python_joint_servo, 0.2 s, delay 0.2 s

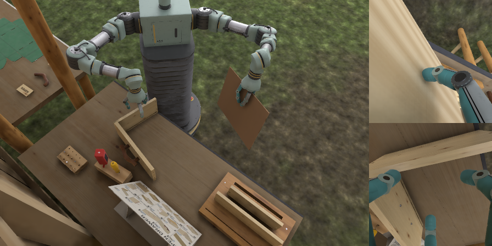R joints 101 43 -103 115 122 -98 24, 459 -197 954, 5 -3 -100, 22 98 -2, 89, tips 0 -53 147, 45 26 147, -45 26 147. L joints 99 55 -80 87 -122 112 100, 567 342 1080, 22 -15 -96, -21 96 -20, 17, tips 0 -5 140, 12 -19 150, -12 -19 149. Torso joints 356. Base. Camera 1294 -75 2141, -51 8 -86, 13 99 2
right.servo_j([1.769, 0.743, -1.805, 2.011, 2.124, -1.715, 0.427])
right.gripper.move(0.089)
right.move_thumb(0.000, -0.053, 0.147)
right.move_index(0.045, 0.026, 0.147)
right.move_middle(-0.045, 0.026, 0.147)
left.servo_j([1.734, 0.953, -1.399, 1.515, -2.126, 1.960, 1.744])
left.gripper.move(0.017)
left.move_thumb(0.000, -0.005, 0.140)
left.move_index(0.012, -0.019, 0.150)
left.move_middle(-0.012, -0.019, 0.149)
torso.move(0.356)
base.move(0.000, 0.000, 0.000)

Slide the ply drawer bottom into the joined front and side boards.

right.servo_j([1.821, 0.716, -1.912, 2.122, 2.095, -1.590, 1.028])
right.gripper.move(0.090)
right.move_index(0.046, 0.027, 0.147)
right.move_middle(-0.046, 0.027, 0.147)
left.servo_j([1.630, 0.943, -1.332, 1.560, -2.027, 1.719, 1.362])
left.gripper.move(0.016)
left.move_thumb(0.000, -0.030, 0.113)
left.move_index(0.009, 0.001, 0.145)
left.move_middle(-0.009, 0.001, 0.145)
